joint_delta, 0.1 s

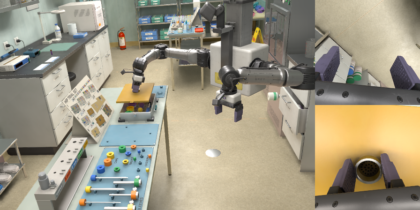R joints 93 84 -92 116 75 -83 63, 448 -482 139, 27 -16 -95, -49 -87 0, 47. L joints 116 57 -104 95 105 -97 37, 525 359 264, 0 0 -100, 0 -100 0, 94. Torso joints 291. Base. Camera 1450 1110 864, -54 -73 -42, -78 62 -8

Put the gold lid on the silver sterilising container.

R486460489511482509553492 L499500500501500501501500 B500500500
